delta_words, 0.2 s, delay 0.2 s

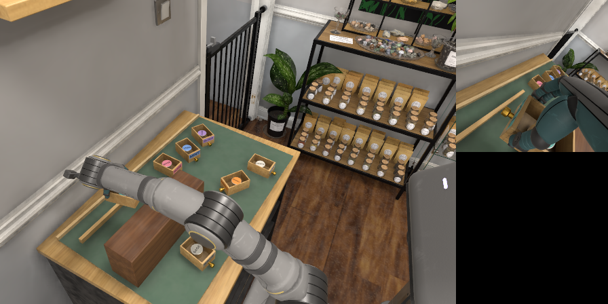R -279 738 634, -20 98 6, 27 0 96, 53, tips 12 6 105, 18 71 105, 3 72 105. Base. Camera 939, 5 68 74, 100 -7 0

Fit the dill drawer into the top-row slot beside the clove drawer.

R left 28 down 61 near 25 cw 10 close 15t501524496i500484498m500491499 B500500500
